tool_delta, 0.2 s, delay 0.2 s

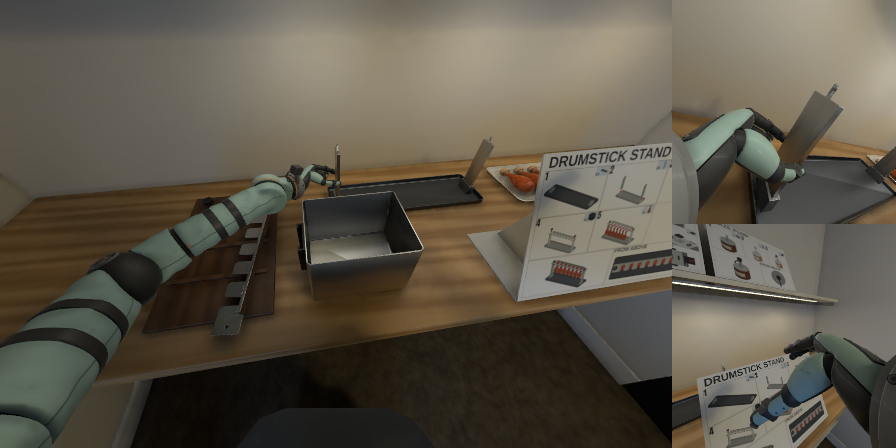R 482 104 153, -31 63 71, 73 -33 60, 81, tips 13 -10 103, 18 89 104, 3 90 105. L -1 367 524, 95 29 14, 16 -1 -99, 22, tips 13 -15 104, 13 -62 105, 5 -38 53. Base. Head 0 38. Camera 1345, 0 73 69, 100 0 0

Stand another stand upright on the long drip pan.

R500500500t500500500 L491500502500501500485t502483496i502517496m500500501
